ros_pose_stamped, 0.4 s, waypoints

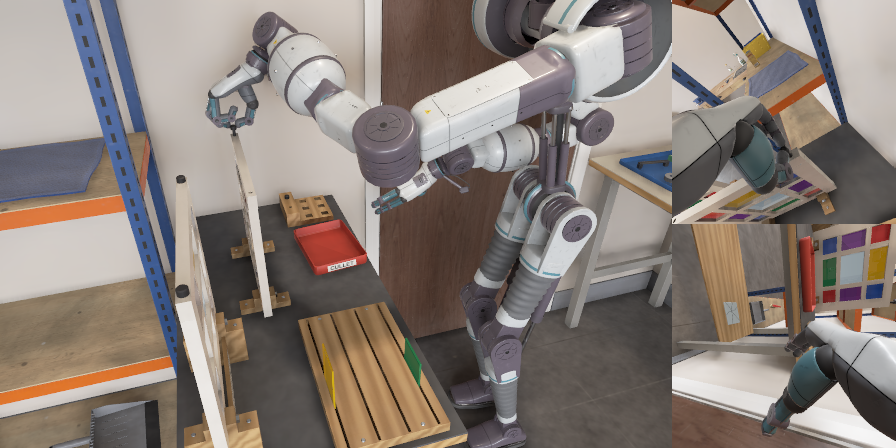R 299 -269 -19, 37 -63 -69, 86 52 -1, 119, tips 21 -14 152, 30 130 154, 6 130 154. L 761 -100 332, 5 0 -100, -99 -14 -5, 0, tips 24 -43 133, 27 -73 135, 9 -54 92. Base. Camera 643 1110 774, -9 -85 -53, -99 13 -4
right_pose: {position: {x: 0.2986, y: -0.2686, z: -0.0194}, orientation: {x: 0.449, y: 0.801, z: -0.200, w: 0.342}}
right_gripper: {position: 0.1190}
right_thumb: {thumb_x: 0.0214, thumb_y: -0.0137, thumb_z: 0.1519}
right_index: {index_x: 0.0299, index_y: 0.1297, index_z: 0.1536}
right_middle: {middle_x: 0.0058, middle_y: 0.1303, middle_z: 0.1545}
left_pose: {position: {x: 0.7607, y: -0.0996, z: 0.3318}, orientation: {x: -0.754, y: 0.656, z: -0.019, w: 0.019}}
left_gripper: {position: 0.0004}
left_thumb: {thumb_x: 0.0242, thumb_y: -0.0425, thumb_z: 0.1326}
left_index: {index_x: 0.0270, index_y: -0.0725, index_z: 0.1348}
left_middle: {middle_x: 0.0086, middle_y: -0.0542, middle_z: 0.0921}
base: {forward: 0.0000, left: 0.0000, turn_left: 0.000}

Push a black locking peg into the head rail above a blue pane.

right_pose: {position: {x: 0.2994, y: -0.2687, z: -0.0197}, orientation: {x: 0.449, y: 0.801, z: -0.200, w: 0.342}}
right_thumb: {thumb_x: 0.0212, thumb_y: -0.0135, thumb_z: 0.1519}
right_index: {index_x: 0.0300, index_y: 0.1295, index_z: 0.1536}
right_middle: {middle_x: 0.0057, middle_y: 0.1302, middle_z: 0.1545}
left_pose: {position: {x: 0.7615, y: -0.0996, z: 0.3104}, orientation: {x: -0.752, y: 0.659, z: -0.017, w: 0.019}}
left_gripper: {position: 0.0000}
left_thumb: {thumb_x: 0.0246, thumb_y: -0.0457, thumb_z: 0.1316}
left_index: {index_x: 0.0274, index_y: -0.0692, index_z: 0.1340}
left_middle: {middle_x: 0.0086, middle_y: -0.0542, middle_z: 0.0896}
